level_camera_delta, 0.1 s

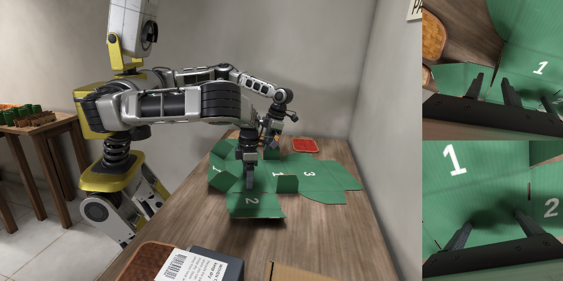R 117 450 732, 0 100 0, -1 0 -100, 96. L 211 399 890, -26 97 0, 0 0 -100, 40. Base. Camera 465, -1 38 92, 100 3 0

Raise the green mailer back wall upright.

R498508499500499501501 L537503499500500491500 B500500500
